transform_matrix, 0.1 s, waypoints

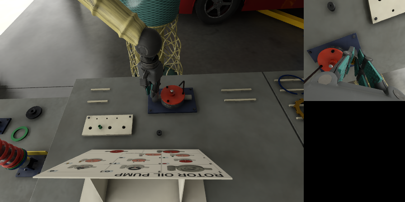R 676 -316 99, 0 1 -100, -87 -49 0, 13. Base. Camera 1091 -475 632, -55 20 -81, 42 91 -6
matrix: 0.492 -0.871 -0.004 0.676 -0.871 -0.492 0.006 -0.316 -0.007 0.001 -1.000 0.099; gripper: 0.013
base: 0.000 0.000 0.000

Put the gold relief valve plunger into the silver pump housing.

matrix: 0.491 -0.871 -0.004 0.676 -0.871 -0.491 0.006 -0.316 -0.008 0.001 -1.000 0.099; gripper: 0.030
